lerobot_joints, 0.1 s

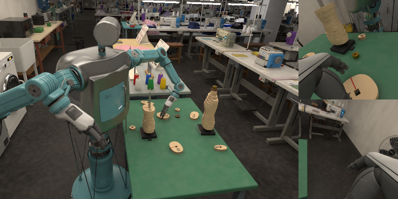R joints 139 94 -103 114 -81 77 -151, 418 -401 423, 0 31 -95, 100 0 0, 96, tips 15 -11 123, 21 103 125, 4 104 125. L joints 58 88 -102 86 141 -59 -106, 219 461 46, -30 -8 -95, -25 97 0, 96, tips 15 11 123, 21 -105 124, 4 -104 126. Torso joints 296. Base. Camera 881 -776 866, -48 75 -46, 83 56 4
{"right_j1.pos": 139.0, "right_j2.pos": 94.4, "right_j3.pos": -102.8, "right_j4.pos": 114.3, "right_j5.pos": -80.6, "right_j6.pos": 76.5, "right_j7.pos": -151.3, "right_grip.pos": 100, "right_thumb_x.pos": 14.6, "right_thumb_y.pos": -10.9, "right_thumb_z.pos": 123.4, "right_index_x.pos": 21.3, "right_index_y.pos": 103.1, "right_index_z.pos": 125.1, "right_middle_x.pos": 4.2, "right_middle_y.pos": 104.5, "right_middle_z.pos": 125.5, "left_j1.pos": 58.2, "left_j2.pos": 87.9, "left_j3.pos": -102.4, "left_j4.pos": 85.9, "left_j5.pos": 141.2, "left_j6.pos": -58.8, "left_j7.pos": -106.2, "left_grip.pos": 100, "left_thumb_x.pos": 14.8, "left_thumb_y.pos": 10.7, "left_thumb_z.pos": 123.4, "left_index_x.pos": 21.3, "left_index_y.pos": -104.6, "left_index_z.pos": 124.3, "left_middle_x.pos": 4.2, "left_middle_y.pos": -104.5, "left_middle_z.pos": 125.5, "t1.pos": 296.1, "forward.pos": 0.0, "left.pos": 0.0, "turn_left.pos": 0.0}

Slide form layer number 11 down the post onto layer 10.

{"right_j1.pos": 139.0, "right_j2.pos": 94.4, "right_j3.pos": -102.8, "right_j4.pos": 114.3, "right_j5.pos": -80.6, "right_j6.pos": 76.5, "right_j7.pos": -151.3, "right_grip.pos": 100, "right_thumb_x.pos": 14.7, "right_thumb_y.pos": -11.5, "right_thumb_z.pos": 123.7, "right_index_x.pos": 21.3, "right_index_y.pos": 104.6, "right_index_z.pos": 124.9, "right_middle_x.pos": 4.3, "right_middle_y.pos": 104.6, "right_middle_z.pos": 125.5, "left_j1.pos": 57.8, "left_j2.pos": 86.5, "left_j3.pos": -102.5, "left_j4.pos": 84.3, "left_j5.pos": 141.6, "left_j6.pos": -58.8, "left_j7.pos": -106.8, "left_grip.pos": 100, "left_thumb_x.pos": 15.0, "left_thumb_y.pos": 10.7, "left_thumb_z.pos": 123.4, "left_index_x.pos": 21.3, "left_index_y.pos": -104.7, "left_index_z.pos": 124.3, "left_middle_x.pos": 4.3, "left_middle_y.pos": -104.7, "left_middle_z.pos": 125.5, "t1.pos": 296.0, "forward.pos": 0.0, "left.pos": 0.0, "turn_left.pos": 0.0}
